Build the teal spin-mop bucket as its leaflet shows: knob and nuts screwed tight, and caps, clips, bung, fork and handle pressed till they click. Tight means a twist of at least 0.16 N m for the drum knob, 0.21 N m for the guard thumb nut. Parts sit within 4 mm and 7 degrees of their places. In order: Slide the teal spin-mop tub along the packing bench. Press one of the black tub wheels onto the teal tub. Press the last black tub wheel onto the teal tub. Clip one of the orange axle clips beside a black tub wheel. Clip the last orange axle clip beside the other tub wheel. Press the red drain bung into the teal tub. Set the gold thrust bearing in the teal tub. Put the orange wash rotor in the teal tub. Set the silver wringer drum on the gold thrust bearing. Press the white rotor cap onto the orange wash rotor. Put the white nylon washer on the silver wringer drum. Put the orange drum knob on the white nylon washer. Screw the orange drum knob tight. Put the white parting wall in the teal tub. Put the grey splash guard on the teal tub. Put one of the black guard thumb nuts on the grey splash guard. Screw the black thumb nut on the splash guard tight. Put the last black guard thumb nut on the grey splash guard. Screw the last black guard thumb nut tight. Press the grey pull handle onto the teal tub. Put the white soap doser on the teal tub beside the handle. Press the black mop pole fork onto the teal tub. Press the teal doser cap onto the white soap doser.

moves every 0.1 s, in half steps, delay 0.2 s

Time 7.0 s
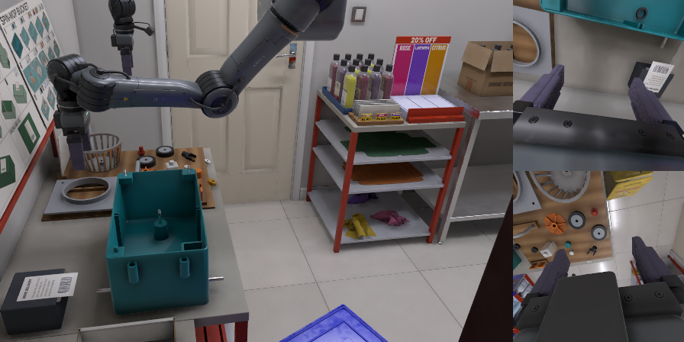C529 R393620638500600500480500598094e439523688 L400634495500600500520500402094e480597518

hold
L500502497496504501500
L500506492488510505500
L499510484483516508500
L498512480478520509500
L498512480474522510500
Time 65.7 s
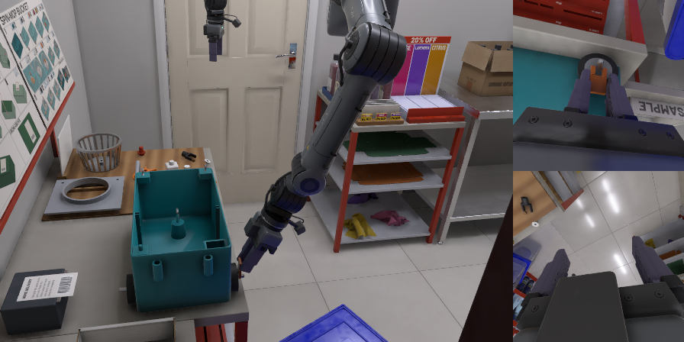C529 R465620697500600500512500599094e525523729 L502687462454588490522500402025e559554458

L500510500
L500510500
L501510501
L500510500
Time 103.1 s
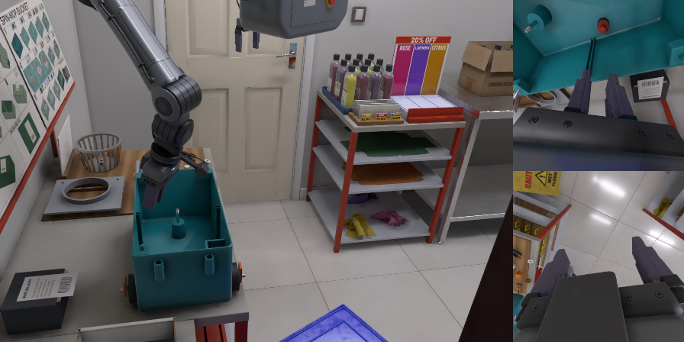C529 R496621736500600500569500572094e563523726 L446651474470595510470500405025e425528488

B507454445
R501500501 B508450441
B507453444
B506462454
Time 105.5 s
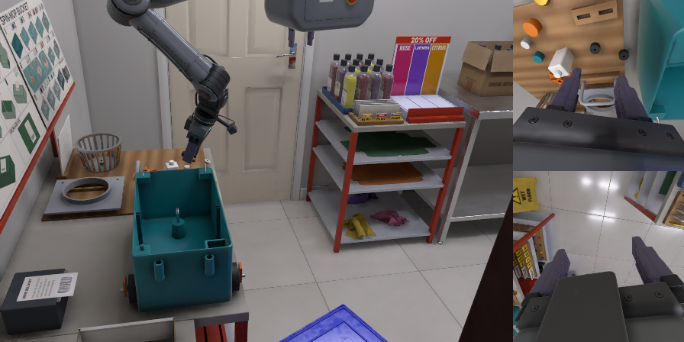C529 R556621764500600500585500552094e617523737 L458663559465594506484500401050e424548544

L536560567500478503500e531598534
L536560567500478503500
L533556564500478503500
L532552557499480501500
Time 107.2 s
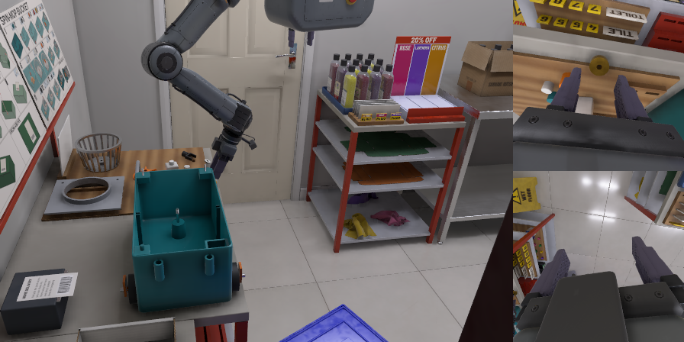C529 R556621764500600500585500552094e617523737 L472693587462592493517500401050e441587554

L496530498499498499469e507504496
L497516500
hold
hold
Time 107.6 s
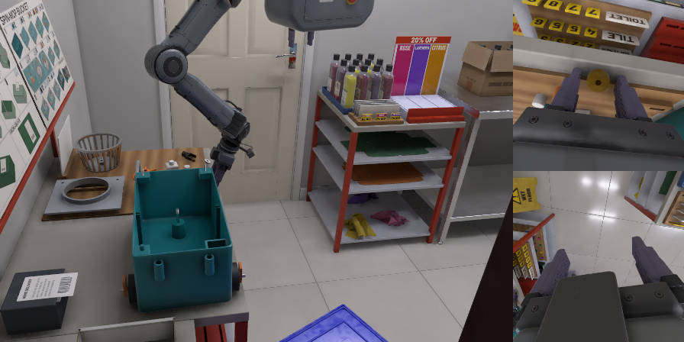C529 R556621764500600500585500552094e617523737 L471701587462592492519500402050e444588552

hold
hold
hold
hold
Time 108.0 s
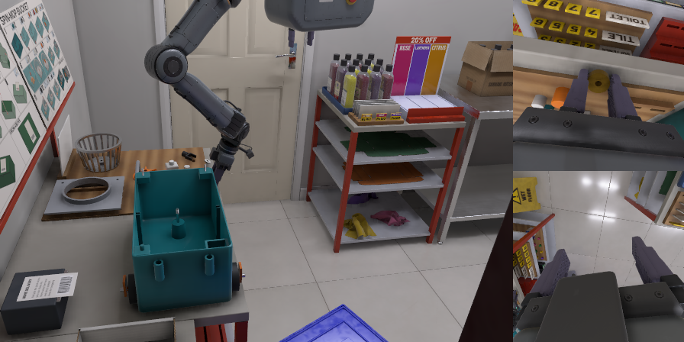C529 R556621764500600500585500552094e617523737 L471701587463592492519500402031e444588552

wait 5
L499476496500502500500
L498454491500508497500
L493452477500518497500
L491458465499528496500
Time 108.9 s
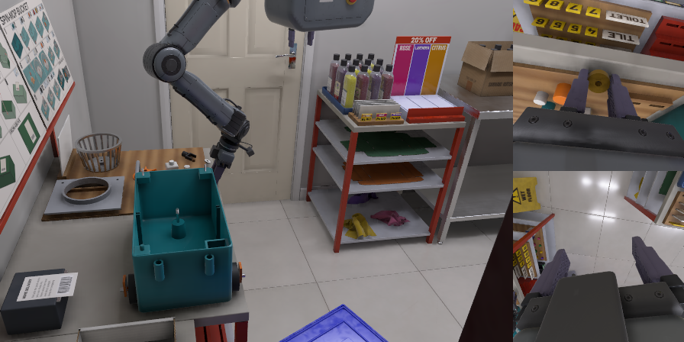C529 R556621764500600500585500552094e617523737 L471698586463593493517500401030e443587552

L491458460500534494500
L490456458500536494500
L488456457499536493500
L490456456499536493500
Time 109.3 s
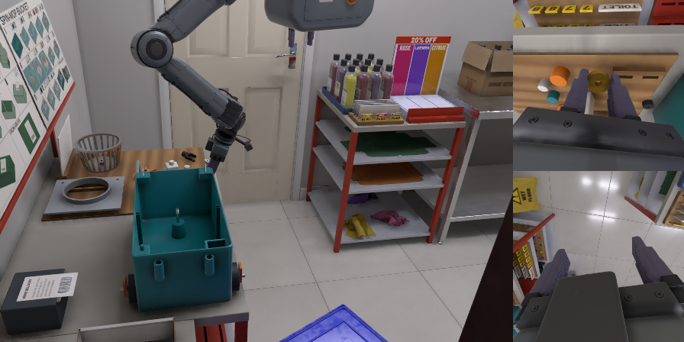C529 R556621764500600500585500552094e617523737 L469688579466594501495499400030e435578549

L490454456499536493500
L493454456499536493500
L493456456497536494500
L491456454497536494500
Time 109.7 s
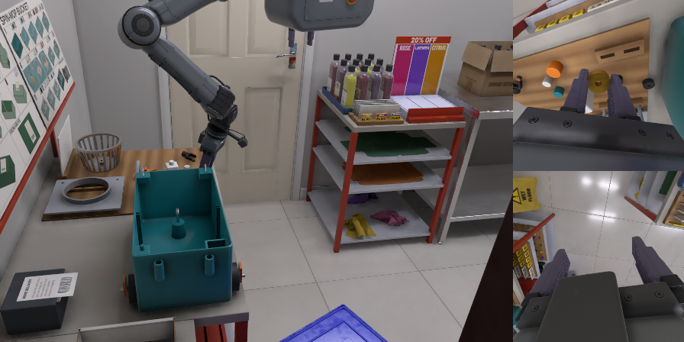C529 R556621764500600500585500552094e617523737 L467678569473596508468499405030e429564545

L491456454497536494500
L491456454496538496500
L491456454496538496500
L491456454495536494500
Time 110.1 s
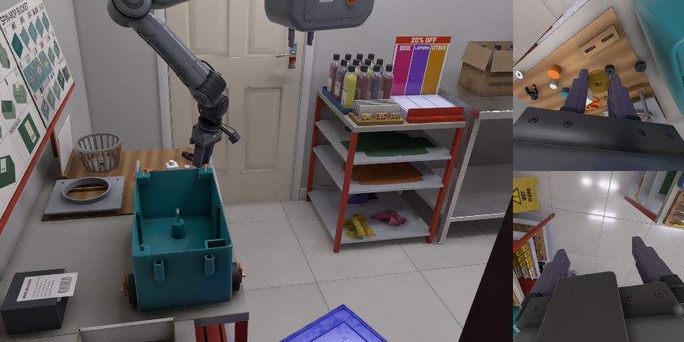C529 R555621764500600500585500552094e617523737 L465668559480597513442499418030e425549543

L492462458496532496500
L492468461496530496500
L492470458496530496500
L490472458496532496500
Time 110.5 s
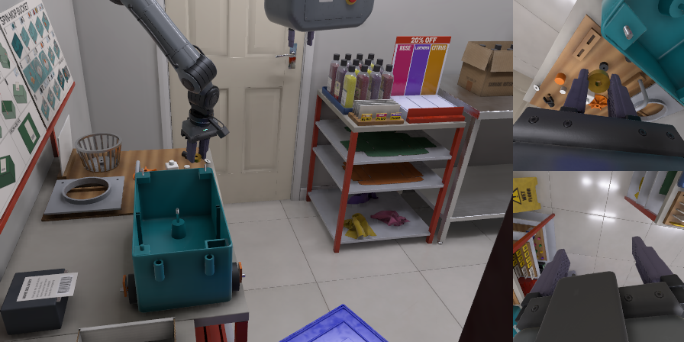C529 R555621764500600500585500552094e617523737 L463659549487598514422499437030e422535544

L491478457495532497500
L492486458495532497500
L492494461495530497500
L491504460493530498500
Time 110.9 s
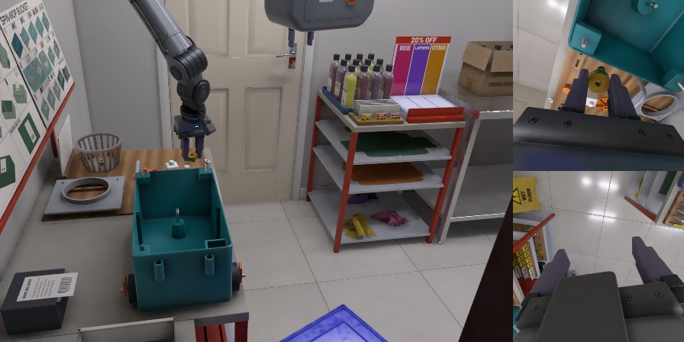C529 R556621764500600500585500552094e617523737 L461653540494599513409500458030e421526546

L491514457494532500500
L491524457494534500500
L490530458493532498500
L490534458493530498500
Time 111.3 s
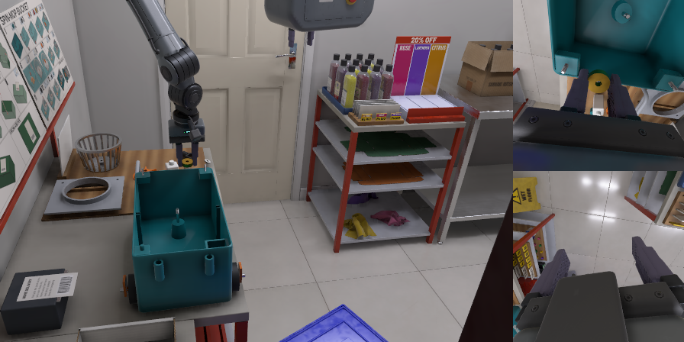C529 R556621764500600500585500552094e617523737 L459655530498600510402500482030e421525546

L491544457494532500500
L491552454493534501500
L490554456493534501500
L490552458493532501500
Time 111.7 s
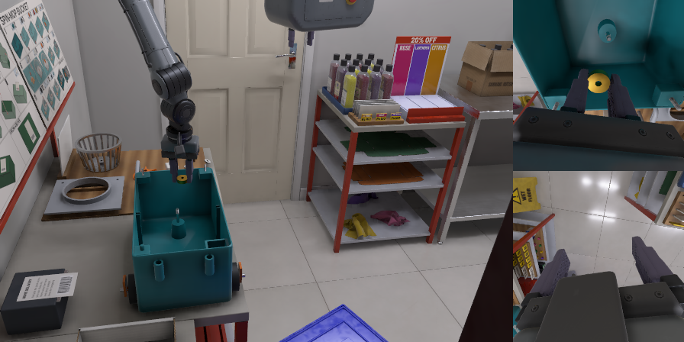C529 R556621764500600500585500552094e617523737 L456664521500600505400500507030e422532544

L492544467494524503500
L495534480496516501500
L498520491
L497506497500502500500
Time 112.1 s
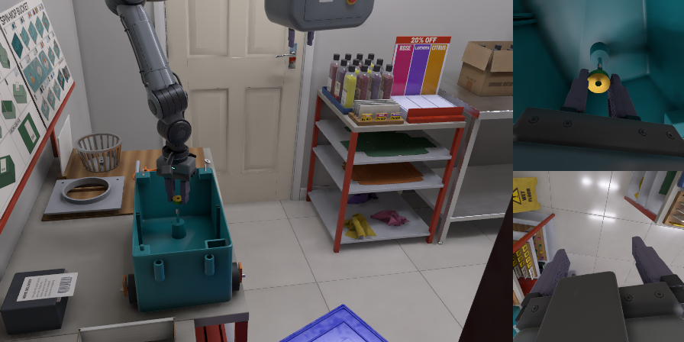C529 R556621764500600500585500552094e617523737 L454675513500600501404500528030e424542542

hold
L500498500
hold
L499504501
L499510501499500501500
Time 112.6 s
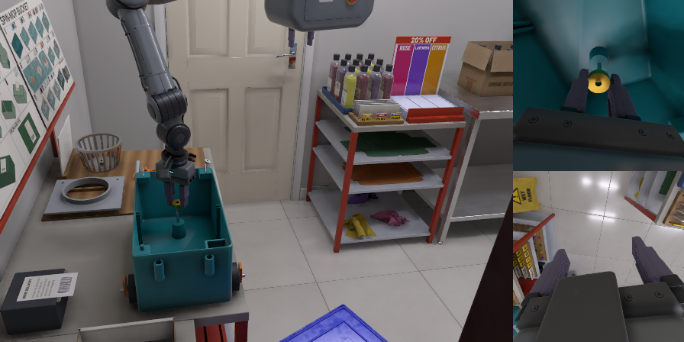C529 R556621764500600500585500552094e617523737 L454676512500600500405500530030e425544542

L500508500
hold
hold
hold
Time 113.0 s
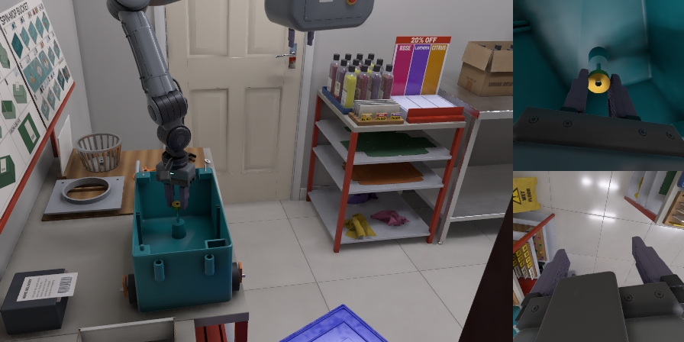C529 R556621764500600500585500552094e617523737 L454678512500600500405500530030e425546542

L500500500
L500504500
L500508500
L500510500
L499510499
L500510500
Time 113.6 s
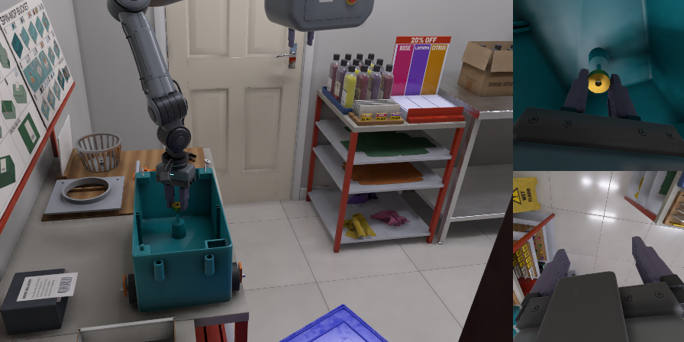C529 R556621764500600500585500552094e617523737 L454679512500600500405500530030e425546542

L501510501
L500510500
L500510500
L500510500
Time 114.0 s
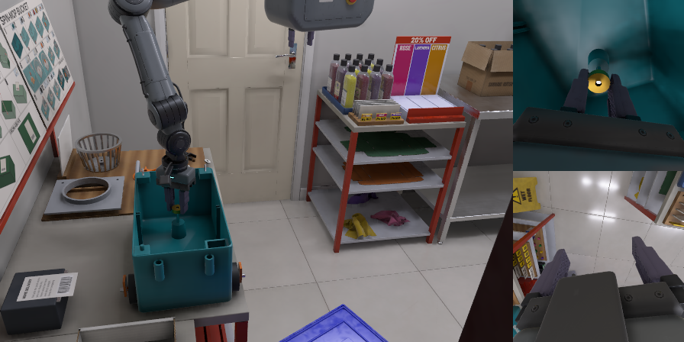C529 R556621764500600500585500552094e617523737 L454681512500600500405500530030e426548542

L500510500
L500510500
L500510500
L500510500
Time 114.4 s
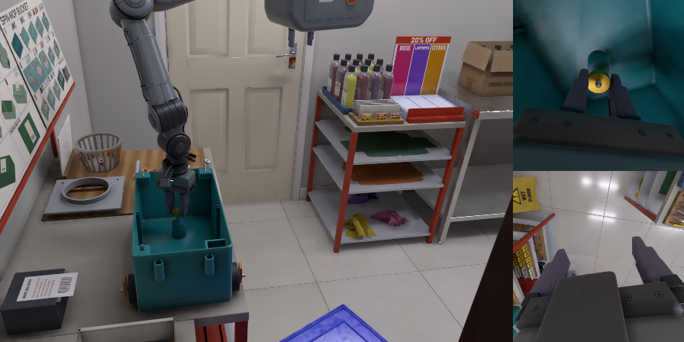C529 R556621764500600500585500552094e617523737 L454683512500600500405500530030e426550541

L500510500e500512506
L500510500
L499510501
L500510500
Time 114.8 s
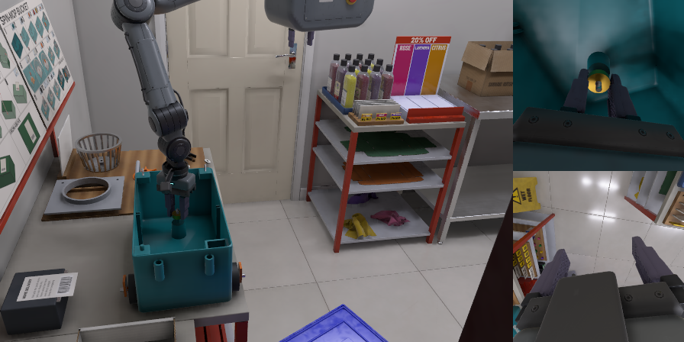C529 R556621764500600500585500552094e617523737 L454686512500600500405500530030e427553542

L500510500
L500510500
L500510500
L500510500
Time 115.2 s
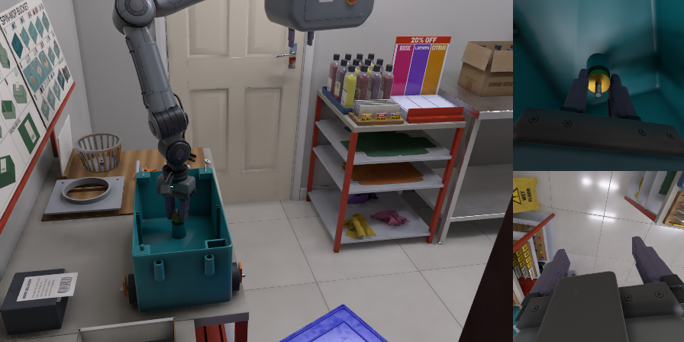C529 R556621764500600500585500552094e617523737 L454688512500600500405500530030e427555542

L500510500
hold
L500500500
hold
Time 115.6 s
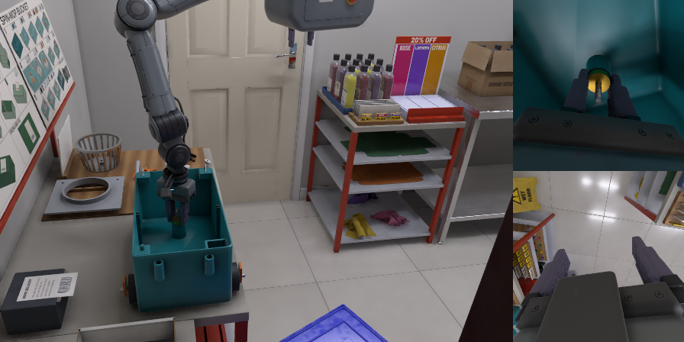C529 R556621764500600500585500552094e617523737 L454690512500600500405500530030e428557542

hold
hold
hold
hold
L500500500500500500510
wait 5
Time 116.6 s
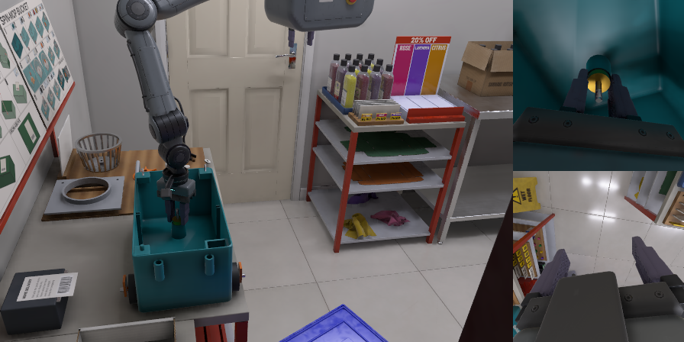C529 R556621764500600500585500552094e617523737 L454690512500600500405500530038e428557542

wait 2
L500474500
L499446501500500500504
L494434505
L492432518501502499500
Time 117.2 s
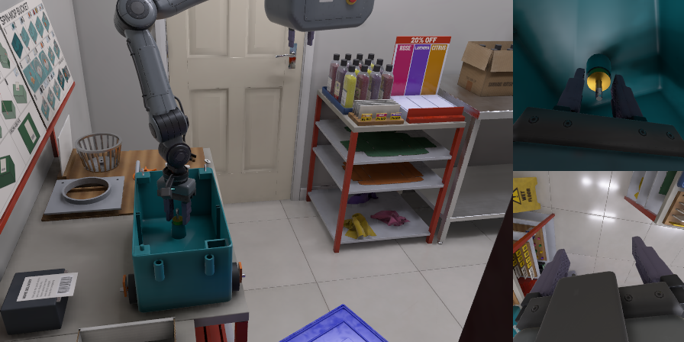C529 R556621764500600500585500552094e617523737 L454688512500600500405500530040e427555542

L487422528501506499500
L480414534500506500500
L477416540500508500500
L476428545501510499500
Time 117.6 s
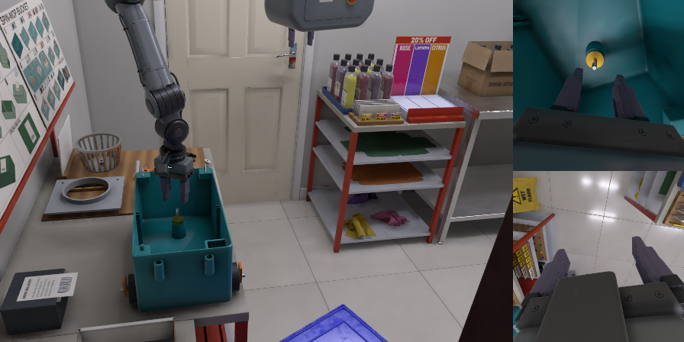C529 R556621764500600500585500552094e617523737 L452672516500600500405500532044e423539543

L473458554501510499500
L467488562500510500500
L468500563500512500500
L467502562500512500500
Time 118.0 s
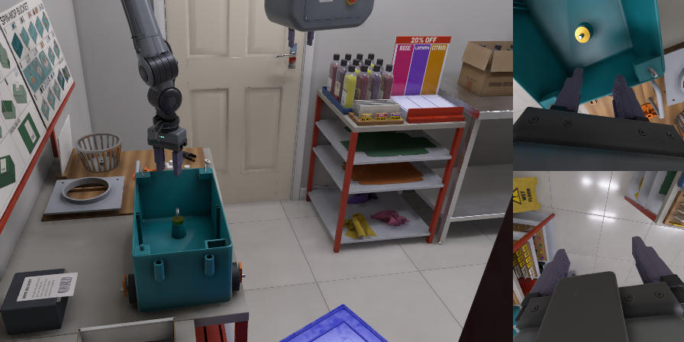C529 R555621764500600500585500552094e617523737 L446657526500600500408500538044e421520547

L465506560500512500500
L464510565501512499500
L459518574501514499500
L456526583500516500500
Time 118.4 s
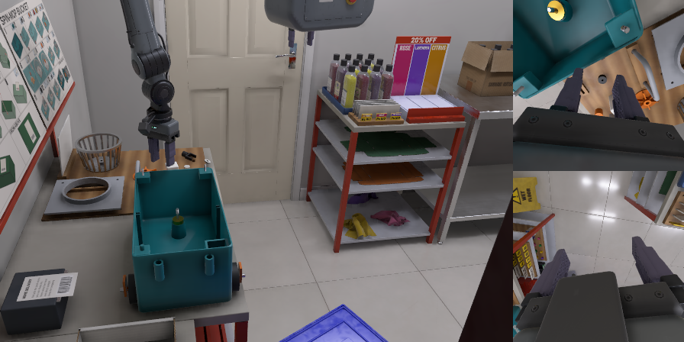C529 R556621764500600500585500552094e617523737 L439657540500600500412500547044e421515549

L454532587500516500500
L454536587500516500500
L456536583500516500500
L459538580500516500500
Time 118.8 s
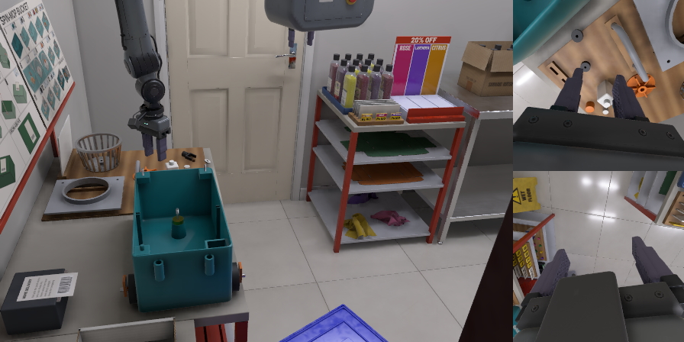C529 R556621764500600500585500552094e617523737 L430663558500600500418500557044e420518549

L459542577500514500500
L459544577500514500500
L460546576500514500500
L462546569500514500500
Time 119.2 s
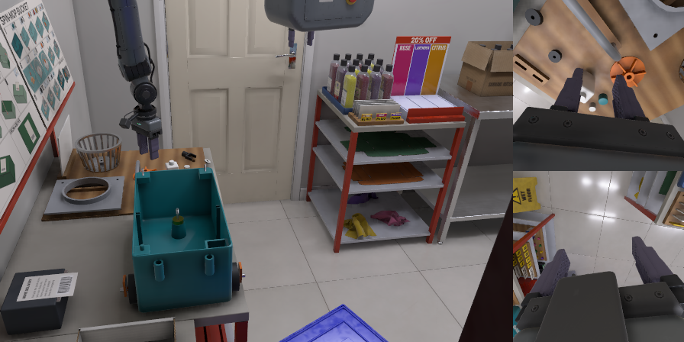C529 R556621764500600500585500552094e617523737 L420672576500600500425500566044e419531549

L471536555500512500500
L481524539500508503500
L489514518
L497504505500500500500
